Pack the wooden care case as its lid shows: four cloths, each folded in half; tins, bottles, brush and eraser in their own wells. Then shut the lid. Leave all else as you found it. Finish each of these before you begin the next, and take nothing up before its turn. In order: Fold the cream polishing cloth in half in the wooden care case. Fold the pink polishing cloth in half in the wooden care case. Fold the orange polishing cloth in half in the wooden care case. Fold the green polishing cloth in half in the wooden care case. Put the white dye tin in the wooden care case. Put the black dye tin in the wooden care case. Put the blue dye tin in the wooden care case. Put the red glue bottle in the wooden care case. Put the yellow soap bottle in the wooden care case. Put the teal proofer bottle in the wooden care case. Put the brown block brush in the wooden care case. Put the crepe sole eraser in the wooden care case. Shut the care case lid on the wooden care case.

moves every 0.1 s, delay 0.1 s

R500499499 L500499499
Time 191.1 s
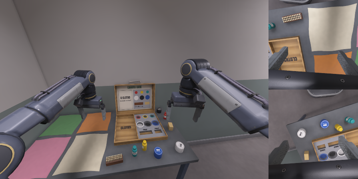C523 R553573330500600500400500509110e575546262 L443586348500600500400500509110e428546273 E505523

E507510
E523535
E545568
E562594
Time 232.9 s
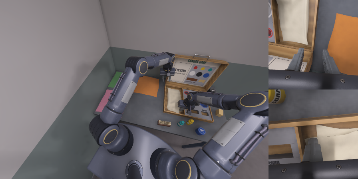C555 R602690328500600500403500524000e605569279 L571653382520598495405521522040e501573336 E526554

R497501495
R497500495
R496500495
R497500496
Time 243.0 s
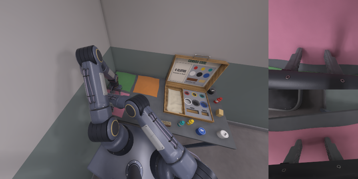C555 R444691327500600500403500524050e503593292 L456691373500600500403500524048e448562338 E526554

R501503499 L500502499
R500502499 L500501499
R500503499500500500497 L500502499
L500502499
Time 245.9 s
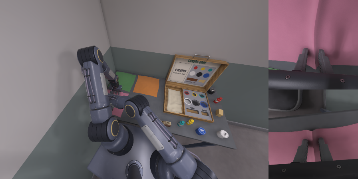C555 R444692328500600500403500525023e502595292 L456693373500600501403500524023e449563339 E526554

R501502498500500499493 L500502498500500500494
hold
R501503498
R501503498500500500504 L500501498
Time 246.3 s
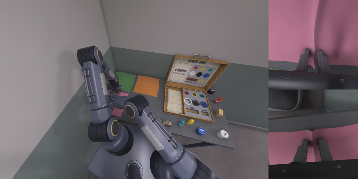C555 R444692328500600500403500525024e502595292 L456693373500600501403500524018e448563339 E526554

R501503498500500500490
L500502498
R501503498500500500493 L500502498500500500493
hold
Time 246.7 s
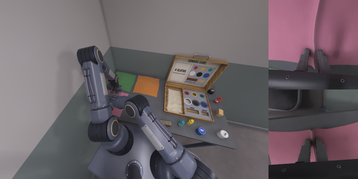C555 R444692328500600500403500525008e502595292 L456693373500600501403500524018e449563339 E526554

R501503498500500500504
L500501498499500500494
hold
R502502498 L501502498500500500508
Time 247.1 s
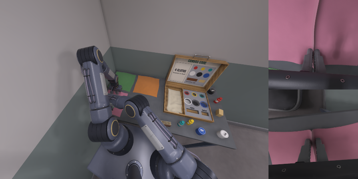C555 R444692328500600500403500525011e502595292 L456693373500600500403500524004e448563339 E526554

hold
R501503498
hold
hold
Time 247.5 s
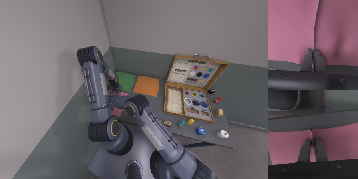C555 R444692328500600500403500525012e502594292 L456693373500600501403500524011e448563339 E526554

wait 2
R501503498500500499494 L500501498500500500495
R501503498500500499494 L500501498500500500495
R501503498500500500494 L501502498500500500495
hold
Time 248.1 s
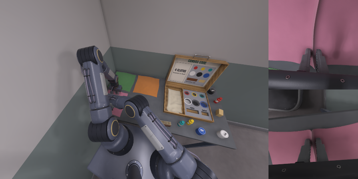C555 R444692328500600500403500525011e502595292 L456693373500600501403500524011e448563339 E526554

hold
L500501498499500500495
hold
L501502498
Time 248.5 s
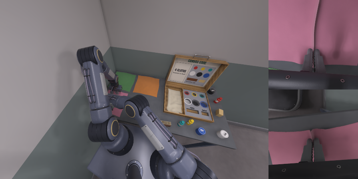C555 R444692328500600500403500525003e502595292 L456693373500600500403500524003e448563339 E526554

R502502498
hold
R501503498
hold
hold
hold
hold
hold
hold
hold
hold
L501501498
hold
L501502498
hold
hold
hold
hold
hold
hold
hold
hold
hold
L501501498
hold
L501502498
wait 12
L501501498
hold
L501502498
hold
hold
hold
hold
hold
hold
hold
hold
hold
R502500498 L501499498
R502497498 L501495498
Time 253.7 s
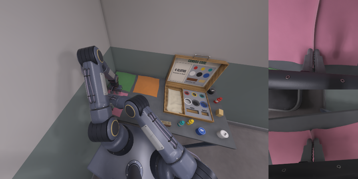C555 R444692328500600500403500525003e502595292 L456693373500600500403500524002e448563339 E526554

R501491498 L501490499
R500486499 L500485499500501500500
R500481499 L500481498
R501479498 L500479498
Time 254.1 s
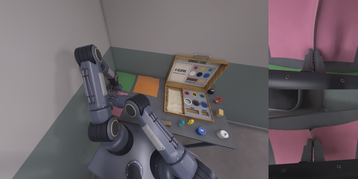C555 R444689328500600500403500525003e503592292 L456688373500600500403500525002e448561337 E526554

R500475498 L501476499500501500500
R500475499 L501474499
R502473499 L502472499
R504472499 L504471499
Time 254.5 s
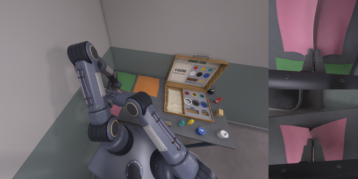C555 R444679327500600500403500525003e504586291 L456678373500600500403500526002e447555331 E526554

R508470499 L508470500
R512469500 L512469500
R516471500 L517471501
R519473501 L519474501
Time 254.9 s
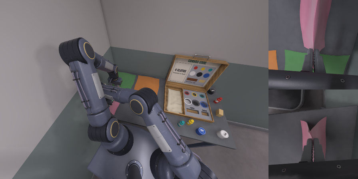C555 R448666328500600500403500525003e508578290 L460666373500600500403500526002e447548324 E526554

R522480500500500499500 L521480500
R524485500 L524485500
R530488500500500498500 L529488500500500499500
R536489499499500498500 L535490499499500498500
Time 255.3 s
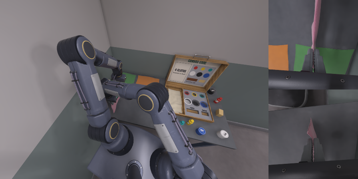C555 R457659328501600500403501525003e516569289 L469658374500600500403500526002e450545321 E526554

R541491498499500497500e528483502 L541491498499499497500
R545491498499499496500 L546492498499499496500
R549492498499499496500 L549492498500500496500
R551493498499500495500 L549493498499500495500
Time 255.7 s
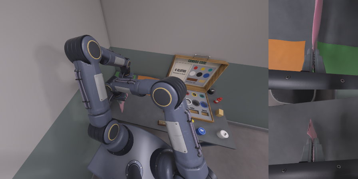C555 R475655328505600499403505524003e527561289 L486655374505600498403505525002e455545322 E526554

R553494499499500495500 L552494498499499495500
R551495499499500495500 L550495499499499495500
R550495500498500495500 L550496499499500495500
R547496500498500495500 L548497500499500495500
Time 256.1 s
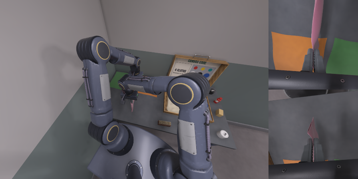C555 R496653328512599498404512524003e539554287 L507653373511599497404512524002e462546325 E526554

R547497502499500495500 L547497501499500495500
R548497502499500495500 L547497502499500495500
R547497502499500495500 L546497503500500495500
R547497503499500495500 L547498503499500495500
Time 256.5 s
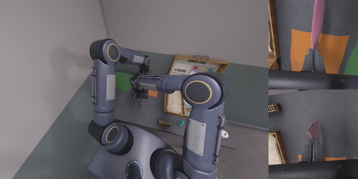C555 R516652330518598496405519523003e548550285 L527652375518598495405518524002e471550329 E526554

R546498504499500495500e521498498 L547497503499500495500
R547498504499500495500e521499499 L546498503499500495500
R547498504499500494500 L547498503499500494500
R545497503499500494500 L546498503499500494500
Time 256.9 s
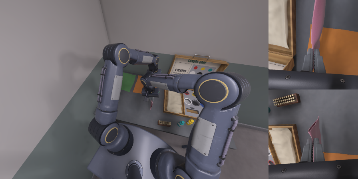C555 R535651332525597494406526523003e556549283 L546651376524597493406525523002e480556333 E526554

R543498502498500495500 L544498502500500495500
R543498501499500495500 L543498501500500495500
R543499500499500495500 L542499500499500494500
R541499499499500495500 L541499499499500494500
